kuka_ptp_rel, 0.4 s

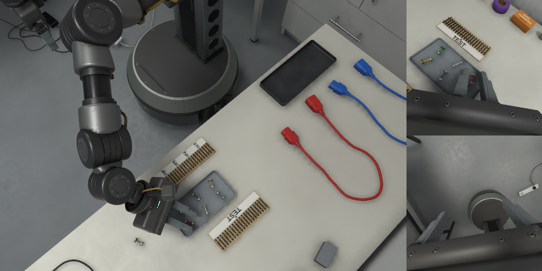R joints 135 -16 -120 77 -55 51 -172, 488 86 106, 0 0 -100, 0 -100 0, 110. L joints 110 8 123 68 8 51 93, 512 710 36, -35 61 -71, 87 50 0, 22. Torso joints 495. Camera 549 836 822, -24 -30 -92, -75 66 -3

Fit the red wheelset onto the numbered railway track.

R: PTP_REL {A1 0.00, A2 -0.10, A3 -0.06, A4 -0.14, A5 0.00, A6 0.09, A7 -0.04}
L: PTP_REL {A1 -0.35, A2 0.34, A3 0.21, A4 -0.56, A5 -0.09, A6 0.30, A7 0.28}
